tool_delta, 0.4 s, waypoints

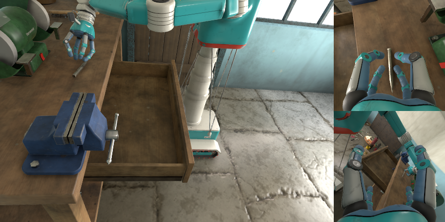R -71 253 1169, 29 19 -94, -95 0 -30, 126, tips 0 -73 123, 72 0 123, 0 72 123, -72 0 123. L -284 387 682, -11 74 -67, -79 -47 -39, 34, tips 0 24 123, 24 0 123, 0 -24 123, -24 0 123. Camera 609, 8 67 74, 99 -12 0

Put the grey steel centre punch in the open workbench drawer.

R500500500 L497501506503506493501t500500500i500500500m500499500r500500500
